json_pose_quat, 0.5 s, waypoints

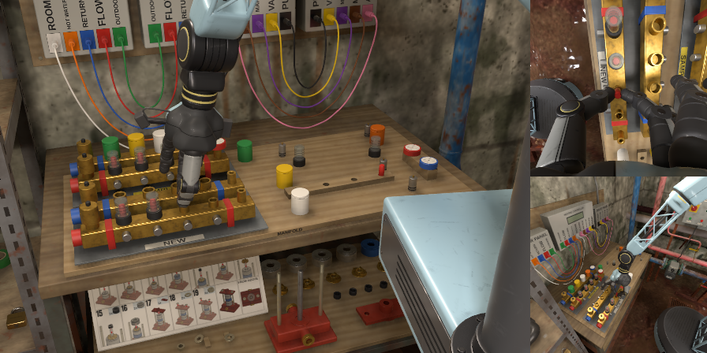R 593 476 106, 2 22 -97, 99 11 4, 7, tips 0 -17 175, 30 94 176, 0 12 177, -30 95 176. Camera -328 396 630, 88 -7 -48, -9 -100 -2
{"arm": {"position": [0.593, 0.476, 0.106], "rotation": [0.068, -0.663, -0.740, -0.090], "gripper": 0.007, "thumb": [0.000, -0.017, 0.175], "index": [0.030, 0.094, 0.176], "middle": [0.000, 0.012, 0.177], "ring": [-0.030, 0.095, 0.176]}}

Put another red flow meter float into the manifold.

{"arm": {"position": [0.594, 0.476, 0.097], "gripper": 0.000, "thumb": [0.000, -0.010, 0.172], "middle": [0.000, -0.001, 0.172]}}
